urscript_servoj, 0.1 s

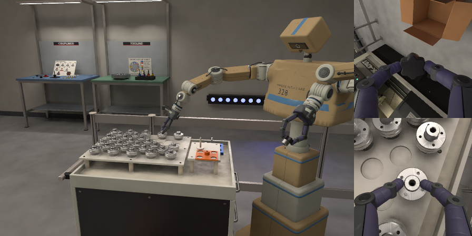R joints 88 38 -115 46 -41 -2 -144, 617 -504 112, 51 -19 -84, -35 -94 0, 25, tips 0 -23 146, 0 19 147. L joints 118 42 -112 130 -69 -31 149, 475 251 273, 70 -4 -71, -63 43 -65, 33, tips 0 25 145, 0 -25 146. Torso joints 566. Base. Camera 1347 832 623, -51 -82 -27, -85 53 0
servoj([1.5376, 0.6663, -2.0017, 0.8102, -0.7240, -0.0415, -2.5175]) # right
rq_move(204) # right
set_thumb([0.000, -0.023, 0.146]) # right
set_index([0.000, 0.019, 0.147]) # right
servoj([2.0588, 0.7337, -1.9499, 2.2676, -1.1995, -0.5402, 2.5929]) # left
rq_move(189) # left
set_thumb([0.000, 0.025, 0.145]) # left
set_index([0.000, -0.025, 0.146]) # left
set_torso([0.566])
set_base([0.000, 0.000, 0.0000])

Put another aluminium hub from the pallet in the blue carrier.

rq_move(244) # right
set_thumb([0.000, 0.000, 0.137]) # right
set_index([0.000, -0.010, 0.132]) # right
rq_move(219) # left
set_thumb([0.000, 0.001, 0.136]) # left
set_index([0.000, 0.009, 0.131]) # left
set_base([0.000, 0.000, 0.0001])
